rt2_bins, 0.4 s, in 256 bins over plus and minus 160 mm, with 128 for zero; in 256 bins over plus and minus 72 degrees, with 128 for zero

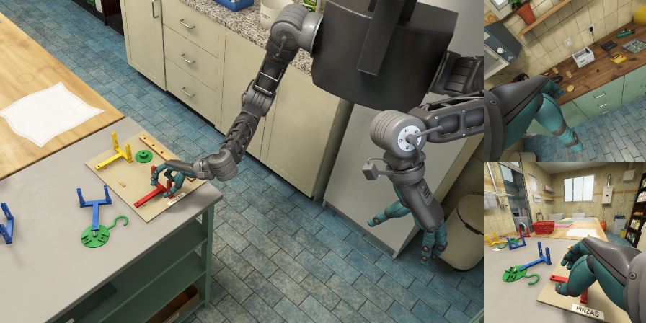R 444 -461 99, 53 -37 -76, -32 -92 23, 38, tips 15 21 124, 23 73 125, 7 74 125, -9 40 68. L 590 191 468, 5 -9 -99, -24 -97 7, 96, tips 15 12 123, 21 -106 124, 4 -106 125, -13 -107 122. Base. Camera 1172 71 1149, -65 -25 -72, -43 90 8

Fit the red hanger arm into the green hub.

0 128 117 142 138 141 126 149 128 128 128 128 128 128 128 128 128 127 129 127 128 128 128 128 128 128 0 128 128 128 128 128 128 128 128 128 128 128 128 128 128 128
